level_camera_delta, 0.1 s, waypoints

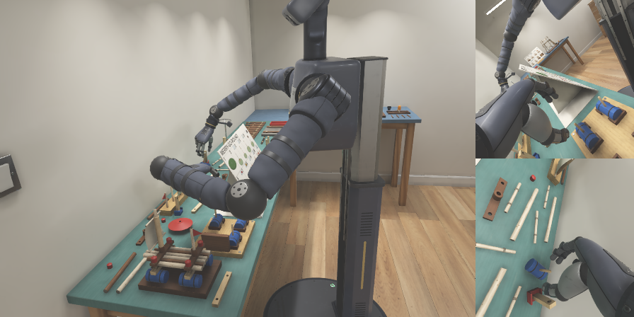R -210 524 1621, -14 95 30, -58 17 -80, 46, tips 15 17 125, 23 77 126, 7 77 125, -10 40 66, -21 39 60. L -127 458 993, 23 92 31, -54 39 -75, 61, tips 16 -9 124, 24 -85 125, 6 -85 125, -10 -40 66, -21 -39 59. Base. Camera 620, -2 33 94, 100 7 0

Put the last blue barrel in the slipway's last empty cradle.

R485503507503498499501t500500500m500500500r500500500l500500500 L501499500500500500501t500500500i500500500m500500500r500500500l501500499 B500500500
